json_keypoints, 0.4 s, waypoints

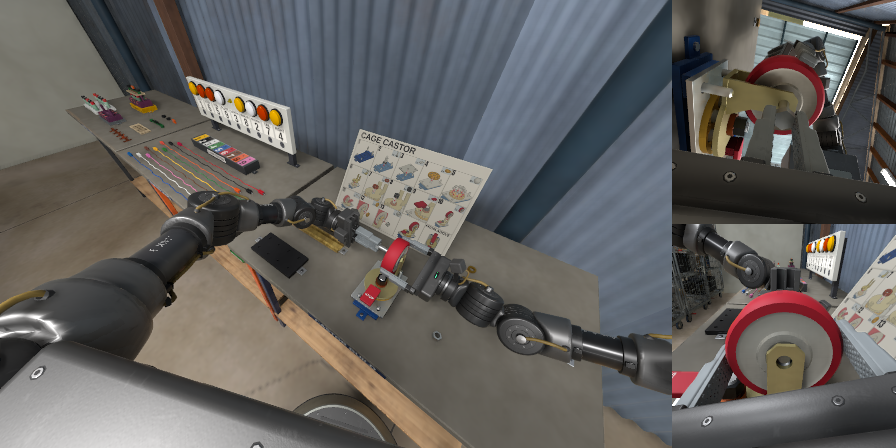R 507 -53 111, 44 90 0, 87 -42 26, 98. L 535 3 111, -44 -90 0, 0 1 100, 18. Base. Camera 129 19 596, 68 16 -72, 23 -97 0
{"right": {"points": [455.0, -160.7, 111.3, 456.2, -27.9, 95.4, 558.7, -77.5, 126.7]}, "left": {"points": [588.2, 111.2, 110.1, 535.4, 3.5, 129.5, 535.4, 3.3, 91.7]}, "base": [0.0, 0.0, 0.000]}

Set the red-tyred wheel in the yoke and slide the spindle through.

{"right": {"points": [454.9, -160.7, 111.7, 460.2, -29.9, 97.1, 554.4, -75.6, 125.9]}, "left": {"points": [583.6, 101.6, 109.9, 530.8, -6.1, 125.3, 530.8, -6.2, 95.8]}}
